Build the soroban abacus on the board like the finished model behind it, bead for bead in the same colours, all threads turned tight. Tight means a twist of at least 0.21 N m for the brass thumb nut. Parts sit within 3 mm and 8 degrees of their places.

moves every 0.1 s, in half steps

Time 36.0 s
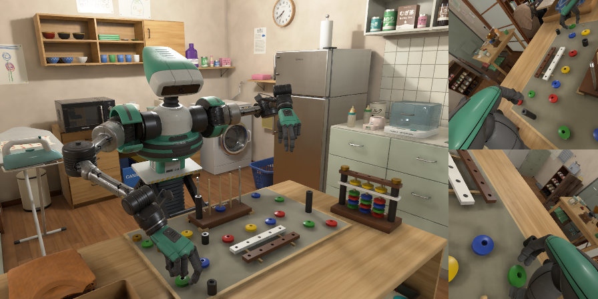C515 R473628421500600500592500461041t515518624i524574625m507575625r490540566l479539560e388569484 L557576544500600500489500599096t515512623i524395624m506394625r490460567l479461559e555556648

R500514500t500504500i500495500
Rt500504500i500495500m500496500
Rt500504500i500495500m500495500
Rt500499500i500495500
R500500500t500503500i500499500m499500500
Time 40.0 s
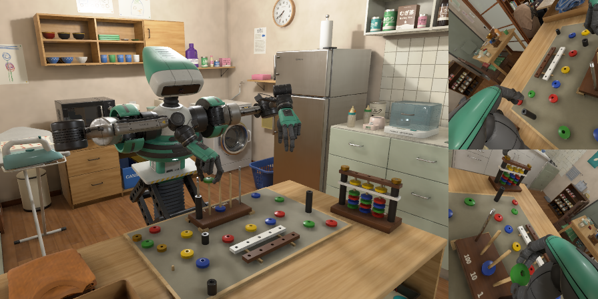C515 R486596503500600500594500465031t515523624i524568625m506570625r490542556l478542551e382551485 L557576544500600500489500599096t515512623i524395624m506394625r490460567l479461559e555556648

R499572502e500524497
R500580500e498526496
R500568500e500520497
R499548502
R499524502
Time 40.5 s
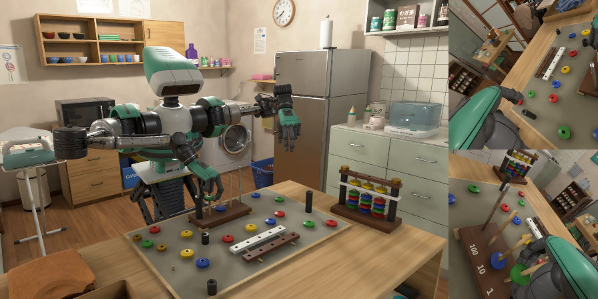C515 R486611503500600500594500465031t515523624i524568625m506570625r490542556l478542551e382556485 L557576544500600500489500599096t515512623i524395624m506394625r490460567l479461559e555556648

hold
R500500500
hold
hold
R500500500t500507499i499496499m500496499
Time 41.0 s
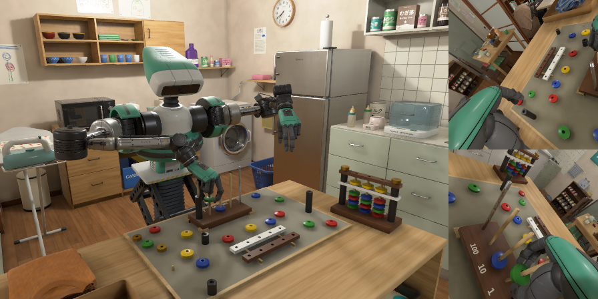C515 R486612503500600500594500465031t515523624i524568625m506570625r490542556l478542551e382557484 L557576544500600500489500599096t515512623i524395624m506394625r490460567l479461559e555556648

R500502500t500501500i500499500m500499500
Rt500499500i500501500m500501500
Rt500499500i500502500m500502500
Rt500498500i500503500m500503500
R500496500t500498500i500503500m500503500
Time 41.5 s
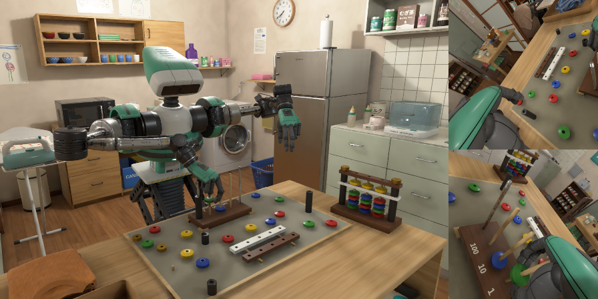C515 R486612503500600500594500465036t515520625i524571626m506572625r490542556l478542551e382557484 L557576544500600500489500599096t515512623i524395624m506394625r490460567l479461559e555556648

R500484500t500493500i500509500m500508500r500500503l501498502
R500466500t500494500r500499504l501497503
R500438500m500505500r500497505l500499504
R498414499r500499506l500499503
R498398499
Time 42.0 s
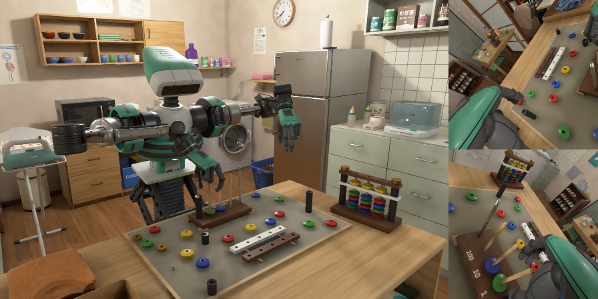C515 R486599503501600500594499465050t515514625i524579626m506579625r490540563l478539555e382553485 L557576544500600500489500599096t515512623i524395624m506394625r490460567l479461559e555556648

R500396497500502500500l500500502e502456507
R507414488500504500500r500500502
R513440472500506500500r500500502l500500502
R524482451502506501500
R532516429500508500500r500500501l501500502
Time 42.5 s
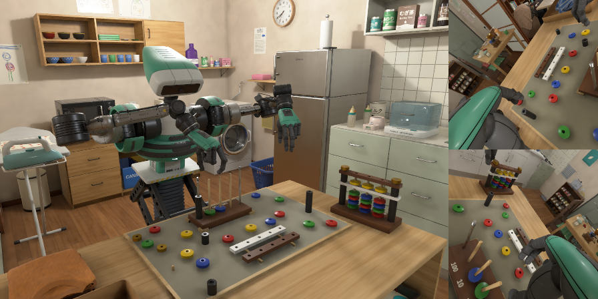C515 R490584496500600500592500461050t515514624i524579626m506579625r490541566l478539558e383546486 L557576544500600500489500599096t515512623i524395624m506394625r490460567l479461559e555555648

R537552423500512500500
R536570424500514500500l501500502
R532580429500514500500e530524493
R530584433500514500500e528526493
R530588435498514499500e532528494
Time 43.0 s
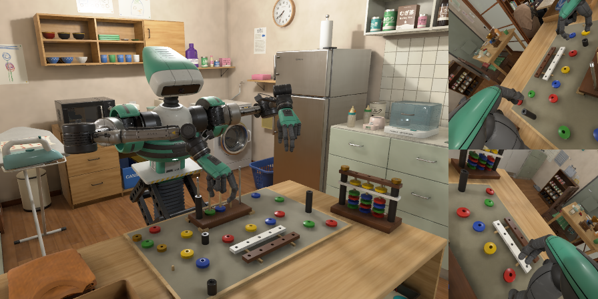C515 R497599480500600501588501452050t515514624i524579626m506579625r490540566l479539560e390552484 L557576544500600500489500599096t515512623i524395624m506394625r490460567l479461559e555556648

R529590440498512499500e529534494
R522588454498510499500e525532496
R513586472500508500500
R506570489
R502550497498502499500
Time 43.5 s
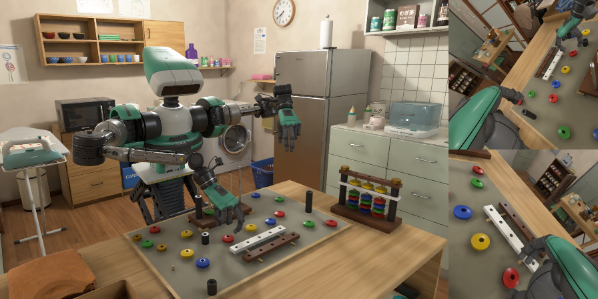C515 R502621470499600501584501445050t515514624i524579626m506580625r490540566l479539560e397560483 L558576544500600500489500599096t515512623i524395624m506394625r490460567l479461559e555556648

R500524500
hold
R499500502
hold
hold
hold
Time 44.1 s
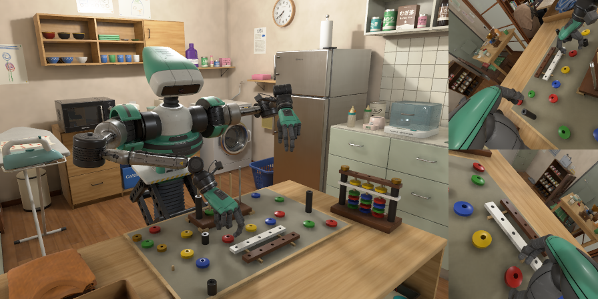C515 R502623470500600500584500445050t515514624i524579626m506580625r490540566l479539560e397562483 L557576544500600500489500599096t515512623i524395624m506394625r490460567l479461559e555556648

R501516498t500503500i500497500m500497500
R501530498t500505500i500495500m500495500
R500536500t500505500i500495500m500495500
R500528500t500505500i500494500m500495500
R500516500t500504500i500494500m500495500
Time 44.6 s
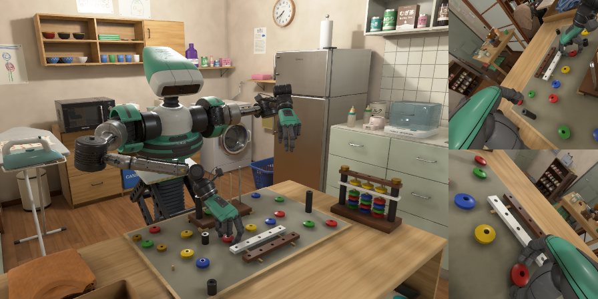C515 R502630470500600500584500445039t515520625i524573626m506573625r490540566l479539560e398564483 L557576544500600500489500599096t515512623i524395624m506394625r490460567l479461559e555556648

Rt500504500i500494500m500495500
Rt500504500i500494500m500495500
Rt500500499i500494500m500498500
Rt500502499i500499499
R500498500t501508499i499497499m500497499r500500499l500500499
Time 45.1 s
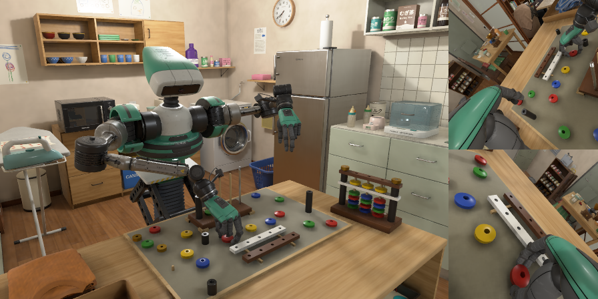C515 R502630469500600500584500445034t515520624i524567626m506570626r490540566l479539560e398565483 L557576544500600500489500599096t515512623i524395624m506394625r490460567l479461559e555556648

R500484500t501515498i499496499m500494498r500500497l500500497
R499462502t501517497i499493499m500493498e496478499
R497434510500498500500t501515497m500493497r500500497e490466500
R494414525500494500500t501515497i499491498m500491497r500500497l501501497e484462501
R493404547500490500500e486462502
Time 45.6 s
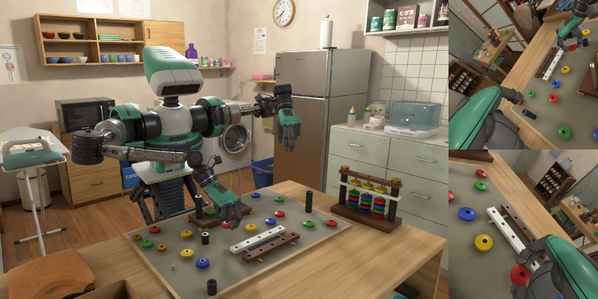C515 R502619472500600500585500447031t515523624i524568626m506569625r490540563l479539556e396559483 L558576544500600500489500599096t515512623i524395624m506394625r490460567l479461559e555556648

R489404562500488500500r500500497e483462503
R488406571502486501500r500500497l500500498e485462504
R488408573502486501500e489464504
R489410576500486500500m500492498r500501497l500500498e495460506
R486416579500486500500
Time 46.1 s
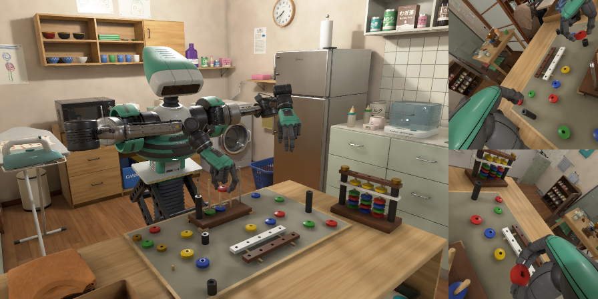C515 R499594490501600499590499457031t515522625i524567626m506569626r490541558l479540553e392550484 L557576544500600500489500599096t515512623i524395624m506394625r490460567l479461559e555556648

R486428587502488501500
R485444591502488501500r499501499l500501499
R486470579
R489496562500494500500
R494518535502496501500r500501499l500501499
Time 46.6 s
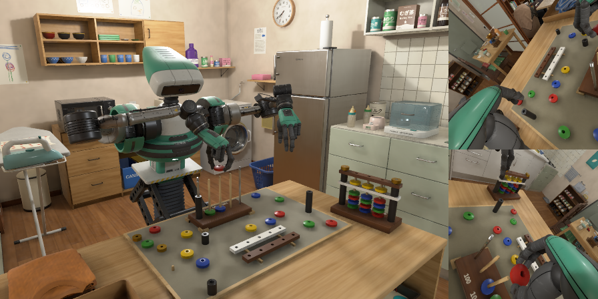C515 R496585509500600500593499464031t515522625i524567626m507569626r490542557l478541552e393545485 L557576544500600500489500599096t515512623i524395624m506394625r490460567l479461559e555556648

R498528516
R500522503
hold
hold
hold
R501504498
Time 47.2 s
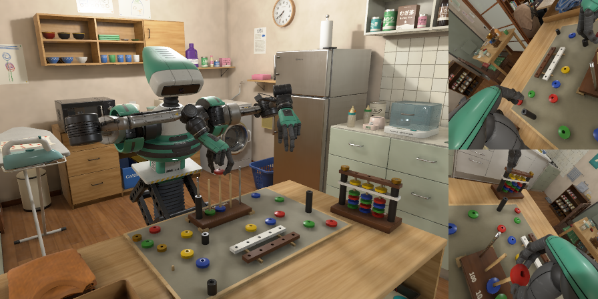C515 R496589510500600500594500465031t515522625i524567626m507569626r490542556l478542551e394546484 L557576544500600500489500599096t515512623i524395624m506394625r490460567l479461559e555556648

R501508498
R501510498
R500510500
R499512502t502516496
R499518502e496500499
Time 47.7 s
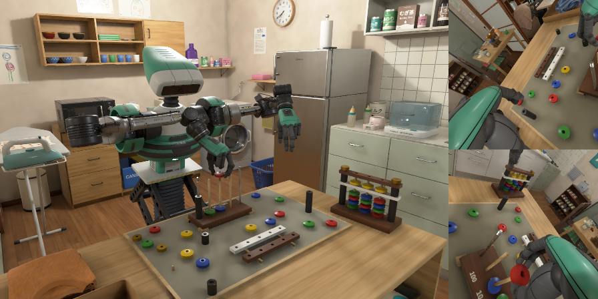C515 R496592510500600500594500465031t515523624i524567626m507569626r490542556l478542551e394547484 L557576544500600500489500599096t515512623i524395624m506394625r490460567l479461559e555556648

R500532500
R500550500
R499574502
R499580502
R500570500
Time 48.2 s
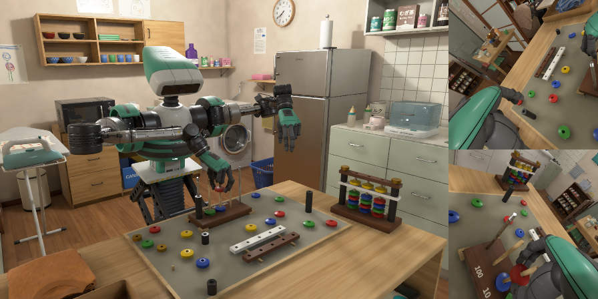C515 R496605510500600500594501465031t515523624i524567626m506569626r490542556l478542551e395553483 L557576544500600500489500599096t515512623i524395624m506394625r490460567l479461559e555555648

R500548500e504516498
R500524500
hold
hold
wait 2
R500500500t501508499i499496499m500496499
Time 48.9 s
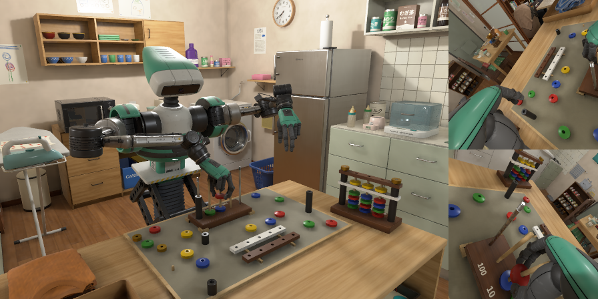C515 R496612510500600500594500465031t515523624i524567626m507569626r490542556l478542551e395555483 L557576544500600500489500599096t515512623i524395624m506394625r490460567l479461559e555556648

R500502500t500501500i500499500m500499500
Rt500499500i500501500m500501500
Rt500499500i500502500m500502500
Rt500498500i500503500m500503500
R500496500t500498500i500503500m500503500
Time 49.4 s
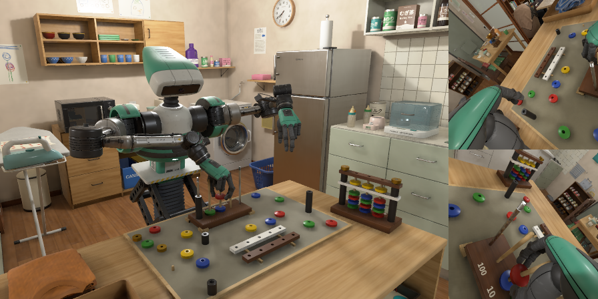C515 R496612510500600500594500465035t515520625i524570626m507571626r490542556l478542551e395555483 L557576544500600500489500599096t515512623i524395624m506394625r490460567l479461559e555556648

R500482500t500492500i500510500m500508500r500500503l500499503
R500460500t500494499m500507499r500499504
R500428500i499507499r500497504l501498506
R498404499t500499500r500499505l500499503
R498398496l500500503e492458507
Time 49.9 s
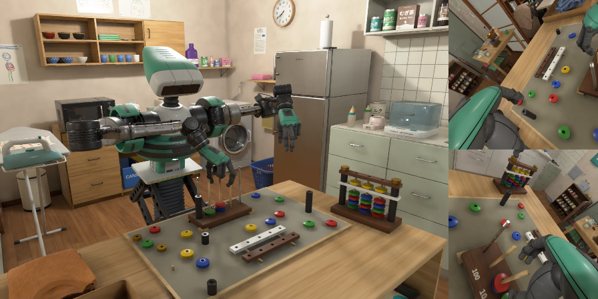C515 R496597510500600500594500465051t515514624i524579625m507579625r490540562l478540556e394550483 L557576544500600500489500599096t515512623i524395624m506394625r490460567l479461559e555556648

R497412490r500500504l500500502e492464507
R493444462t500501500r500500502e481480506
R489476430r500500502
R484504401500498500500r500500502l501500501
R481520387
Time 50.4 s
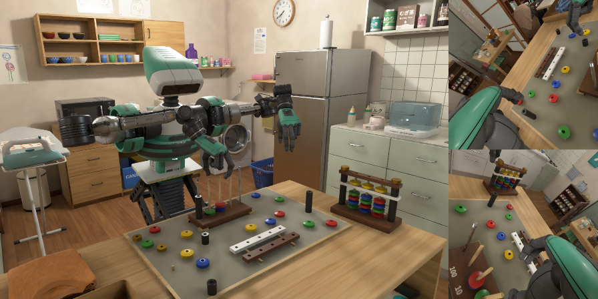C515 R493588495500600500594500466050t515514624i524579625m507579625r490540566l479540558e388547485 L557576544500600500489500599096t515512623i524395624m506394625r490460567l479461559e555555648

R481532381
R481542387l500499501
R482552393500498500500
R483558395e487522501
R483562395498498499500
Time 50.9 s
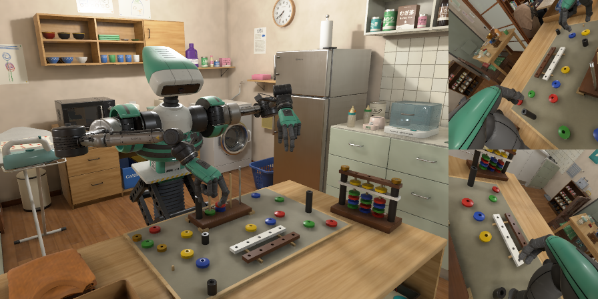C515 R489600468500600501594501467050t515514624i524580625m507579625r490540566l479539559e382555485 L557576544500600500489500599096t515512623i524395624m506394625r490460567l479461559e555555648

R483562395
R481564397
R484562401
R485562409497498500500
R489562424
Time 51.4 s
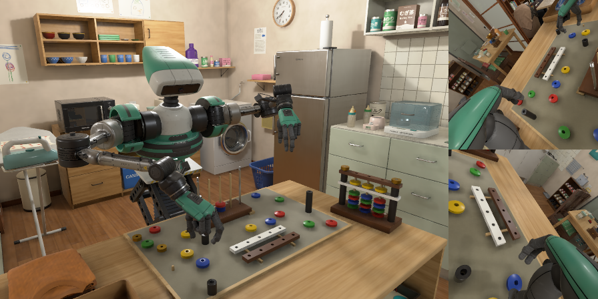C515 R485616443500600500595500468050t515514624i524580625m507579625r490540566l478539559e384562484 L557576544500600500489500599096t515512623i524395624m506394625r490460567l479461559e555555648

R492556454
R497544483
R500524497
hold
hold
hold
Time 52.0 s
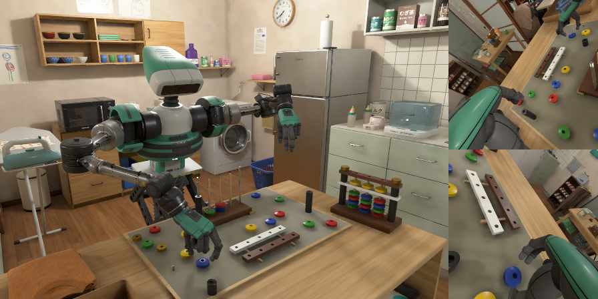C515 R484624439500600500595500468050t515514624i524580625m507579625r490540566l478539559e387566484 L557576544500600500489500599096t515512623i524395624m506394625r490460567l479461559e555555648

R500516503t500505500i500495500m500495500
R500530503e504504498
R500536503t500505500m500495500
R502526501t500504500i500496500m500495500
R502514501t500504500i500496500m500495500
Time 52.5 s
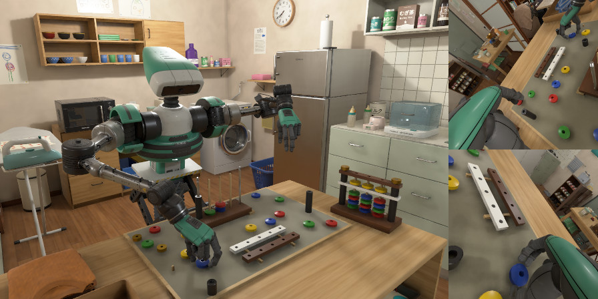C515 R485629439500600500595500468039t515520624i524574625m507573625r490540566l478539559e387567483 L558576544500600500489500599096t515512623i524395624m506394625r490460567l479461559e555556648

Rt500504500i500496500m500495500
Rt500504500i500496500m500495500
Rt500499500i500496500m500501500
Rm500501500
R500498500i500499501
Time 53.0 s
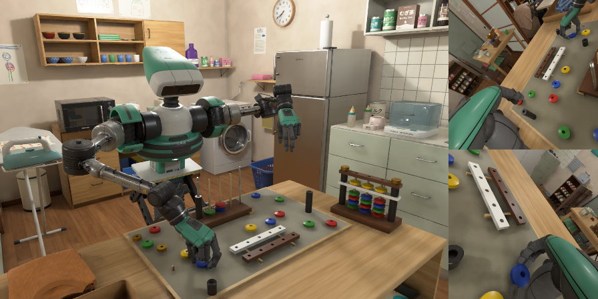C515 R485630439500600500595500468035t515520625i524569625m507571625r490540566l478539559e388567484 L557576544500600500489500599096t515512623i524395624m506394625r490460567l479461559e555556648

R500484500t500508499i500499500m500496499r500500499
R499466504t501512498i500497499m500493498r500500497l501500497
R499446522t500509499i500498499m500495499
R501432543i499497499r500500497
R503424564500502500500t500509498i499496499m499494498r500500497l501500497
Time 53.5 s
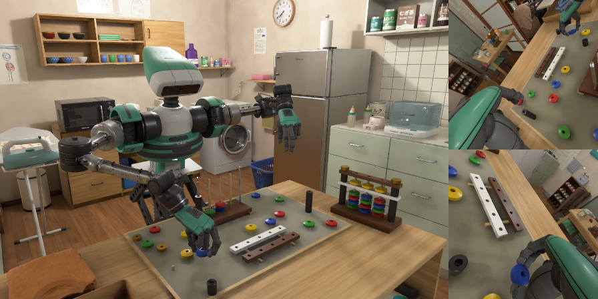C515 R485621443500600500595500468032t515522625i524569625m507570625r490540563l479539557e385564484 L557576544500600500489500599096t515512623i524395624m506394625r490460567l479461559e555556648

R503422577t501511498r500500497e471464506
R501422583t501512497i500495499m499493498r500500497e475464507
R501422583t501514497i500494499m500493498r500500497l500500498e481470506
R502422581503502500500m500492498l500500498e486474505
R502426581r500501497l500501498e489474504
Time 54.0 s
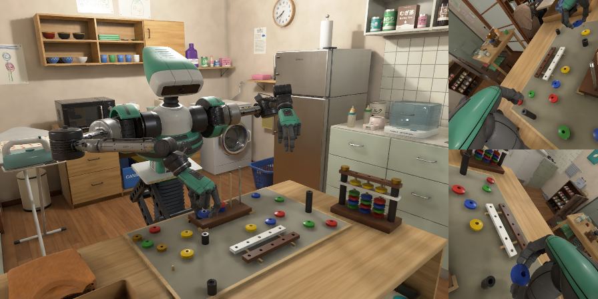C515 R485602463500600499594500467031t515523624i524568625m506570625r490540559l479539553e379557485 L557577544500600500489500599096t515512623i524395624m506394625r490460567l479461559e555556648

R504424582t500514497e496466505
R503428587l500501499
R501438593
R502448598502502501500r499501499l500501499
R505460601
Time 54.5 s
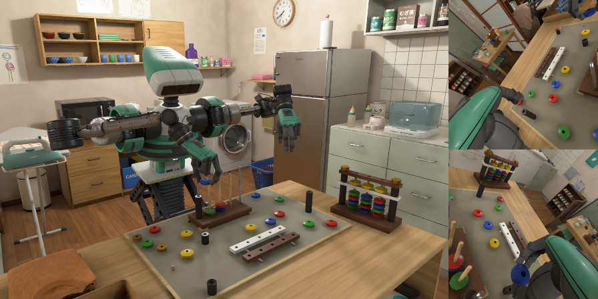C515 R486586485500600500594500466031t515523624i524568625m506570625r490541557l479540552e378549486 L557576544500600500489500599096t515512623i524395624m506394625r490460567l479461559e555556648

R504478600
R501500583r500502499l500501500
R501520560
R501530533
R501532513t500509498i499497499m500494498e503500500
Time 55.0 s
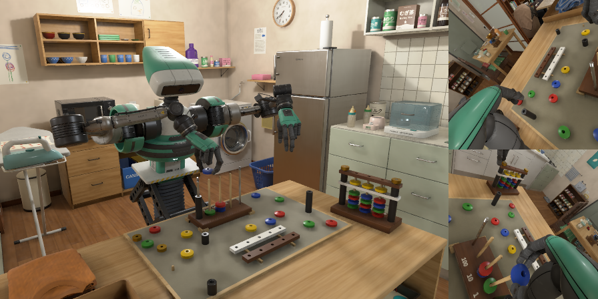C515 R486586503500600500594500465031t515523624i524568625m506570625r490543556l478542551e382548486 L557576544500600500489500599096t515512623i524395624m506394625r490460567l479461559e555556648

R500522503e497498500
Re497498500
Rt500510498
hold
hold
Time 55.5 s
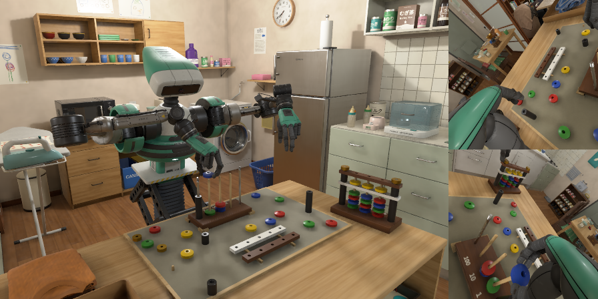C515 R486589503500600500594500465031t515523624i524568625m506570625r490543556l478542551e382547486 L557576544500600500489500599096t515512623i524395624m506394625r490460567l479461559e555556648

R500502503491500498500
R501506506484500501500
R501508506487500501500
R500510503494500501500
R500512500
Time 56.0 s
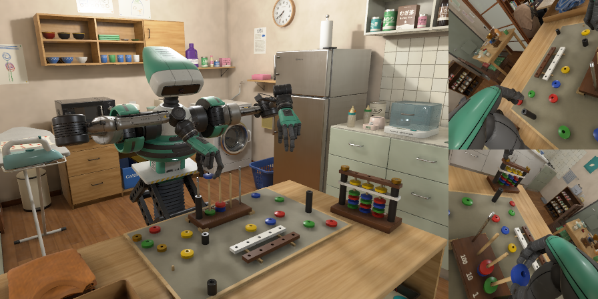C515 R487591504500600493594498465031t515523624i524568625m506570625r490543556l478542551e383547486 L558576544500600500489500599096t515512623i524395624m506394625r490460567l479461559e555556648

R498518499
R500532500
R499552502
R499572502
R499582502
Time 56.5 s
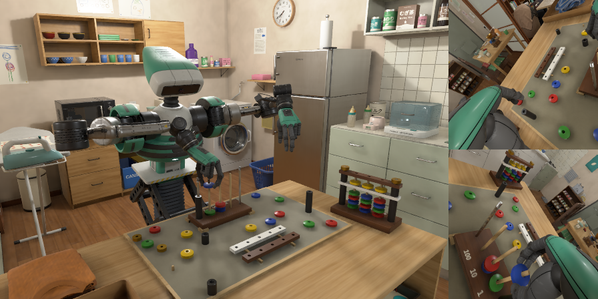C515 R486601504499600493594498465031t515523624i524568625m506570625r490543556l478542551e383551485 L557576544500600500489500599096t515512623i524395624m506394625r490460567l479461559e555556648

R500570500
R500548500
R500524500
hold
hold
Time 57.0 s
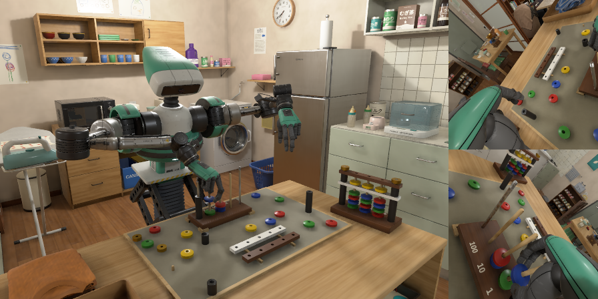C515 R487612504500600493594498465031t515523624i524568625m506570625r490543556l478542551e384556484 L557576544500600500489500599096t515512623i524395624m506394625r490460567l479461559e555556648

hold
Rt500505499i500498500m500497499
R500500500t500501500i500499500m500499500
Rt500499500i500501500m500501500
Rt500498500i500502500m500502500
R499500502t500498500i500503500m500503500
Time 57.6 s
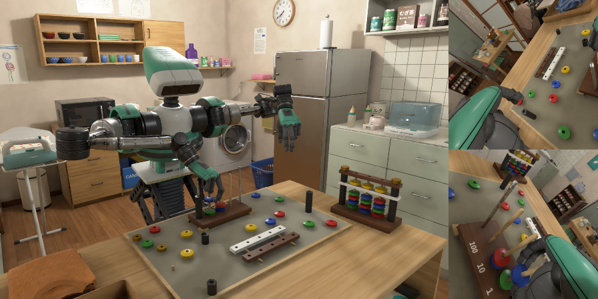C515 R487612504500600493594498465035t515520624i524570625m506572626r490543556l478542551e384556484 L557576544500600500489500599096t515512623i524395624m506394625r490460567l479461559e555556648

R499498502t500497500i500503500m500503500
R500482500t500494500i500508500m500507500r500498503l501498502e497488500
R500460500r500497504l500499503e496476502
R500428500i500506500r500498506l501498506e496464505
R498404499
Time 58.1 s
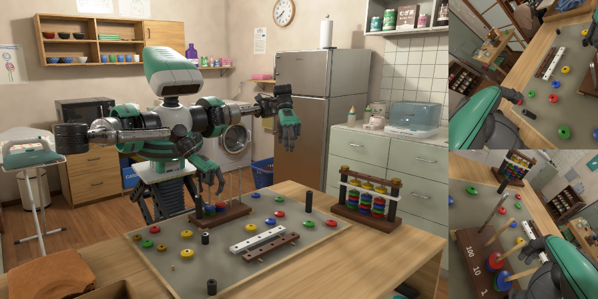C515 R486605504500600493594498465049t515515624i524578625m506579626r490540560l478540554e384553485 L557576544500600500489500599096t515512623i524395624m506394625r490460567l479461559e555556648

R495388496l500500502
R485392494r500500502l500500502
R456420482500502500500r500500502
R427454468503502500500r500500502
R401486459504502501500r500500502l500500501
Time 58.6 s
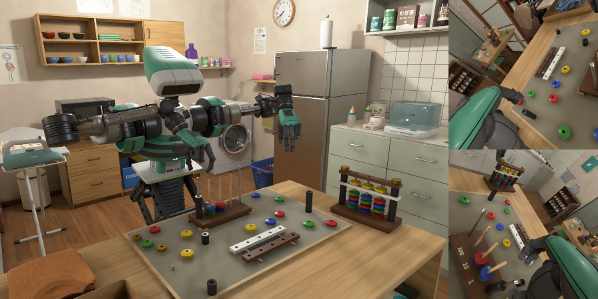C515 R479583501500600493593497464050t515514624i524579625m506579626r490541564l478540558e374547488 L558577544500600500489500599096t515512623i524395624m506394625r490460567l479461559e555555648

R390502454504502501500r500500502l500500501
R389524455503504502500
R396544459504504501500
R412568465
R425586470504504501500
